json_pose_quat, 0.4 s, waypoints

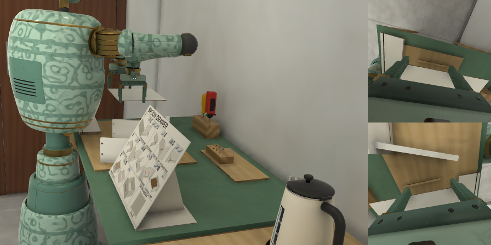R 289 -184 186, -2 -2 -100, -77 64 1, 100. L 469 31 189, 1 3 -100, 77 -64 -1, 100. Base. Camera -1231 -1290 644, 84 46 -28, 49 -87 7
{"right": {"position": [0.289, -0.184, 0.186], "rotation": [0.014, 0.427, -0.904, 0.003], "gripper": 0.100}, "left": {"position": [0.469, 0.031, 0.189], "rotation": [0.012, -0.904, -0.427, -0.013], "gripper": 0.100}, "base": [0.000, 0.000, 0.000]}

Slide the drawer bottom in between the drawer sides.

{"right": {"position": [0.294, -0.179, 0.188], "rotation": [0.001, 0.423, -0.906, -0.003]}, "left": {"position": [0.461, 0.022, 0.191], "rotation": [0.000, -0.905, -0.425, 0.001]}, "base": [-0.052, 0.014, -0.064]}
